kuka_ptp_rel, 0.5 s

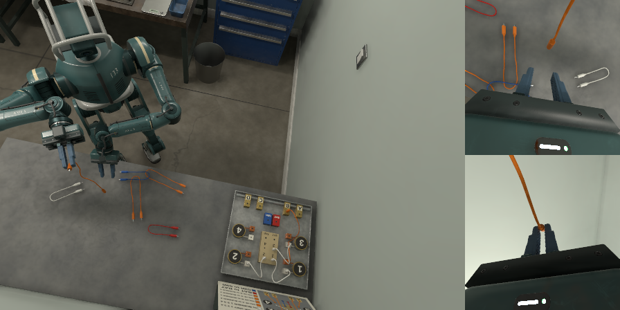R joints 131 48 -95 119 40 -84 -99, 524 -206 1329, 98 -18 -4, 18 98 0, 11. L joints 82 0 -90 100 49 -79 70, 424 -157 926, 48 -31 -82, -54 -84 0, 36. Torso joints 360. Base. Camera 1023 -33 2203, -29 31 -91, 51 85 12

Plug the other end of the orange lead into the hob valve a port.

R: GRIP(0.0)
L: PTP_REL {A1 -0.86, A2 -2.28, A3 -0.59, A4 -5.77, A5 -1.66, A6 3.36, A7 -2.54}
L: GRIP(39.0)
